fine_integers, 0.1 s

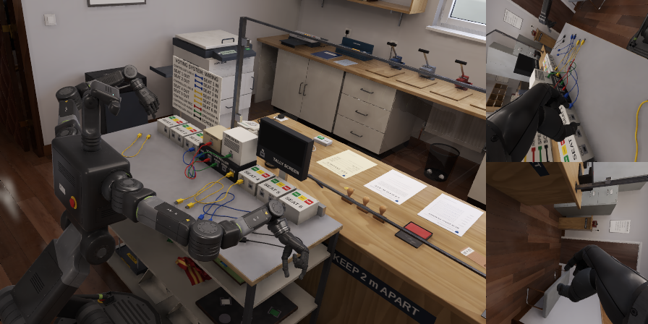R 383 -691 934, -54 -47 -70, 66 -75 0, 18, tips 15 24 125, 16 70 126, 7 44 75, -10 40 66, -21 39 60. L 501 397 1075, 35 0 -94, 0 100 0, 20, tips 15 -22 124, 15 -71 126, 7 -43 74, -10 -40 66, -21 -39 59. Base. Camera -512 -1294 1941, 61 62 -49, 74 -67 9
38319,-69087,93447,24922,9442,-10546,1756,1519,2409,12474,1550,6961,12574,660,4371,7458,-971,4019,6584,-2106,3892,5965,50130,39689,107532,-14,27873,36,1984,1547,-2247,12404,1536,-7128,12555,662,-4332,7358,-961,-3994,6593,-2140,-3901,5921,0,0,0

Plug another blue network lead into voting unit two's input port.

38406,-68891,93551,24901,9428,-10558,1748,1504,2415,12476,1539,6937,12572,657,4378,7475,-975,4023,6495,-2083,3885,5969,50241,39912,107398,-19,27879,-1,2024,1536,-2253,12404,1533,-7115,12551,660,-4339,7377,-967,-3994,6554,-2120,-3902,5867,-104,5929,-2
